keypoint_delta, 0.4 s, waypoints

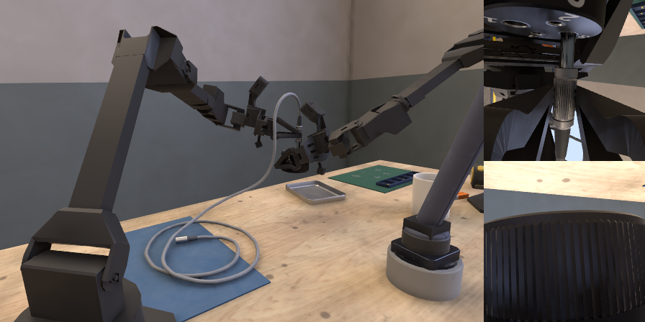R 102 165 739, -75 40 53, -58 -1 -82, 62. L 135 91 734, 96 26 -13, 14 -1 99, 15. Camera 294, -1 21 98, 100 4 0

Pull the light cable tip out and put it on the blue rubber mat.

R501545499500503497505505505 L501492500500500497502500506
